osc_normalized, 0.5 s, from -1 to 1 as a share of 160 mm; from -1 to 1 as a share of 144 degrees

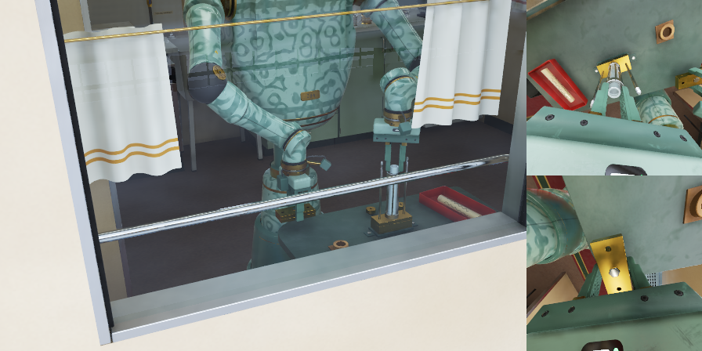R 269 -115 47, 0 1 -100, 100 -7 0, 44. L 402 104 186, -2 1 -100, -59 -80 0, 21. Base. Camera 1544 -742 778, -84 36 -40, 40 91 -4

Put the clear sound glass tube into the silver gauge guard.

[0.000, 0.000, 0.000, 0.000, 0.000, 0.000, 0.39, -0.003, -0.001, -0.043, 0.000, 0.000, 0.000, 0.39, 0.000, 0.000, 0.000]
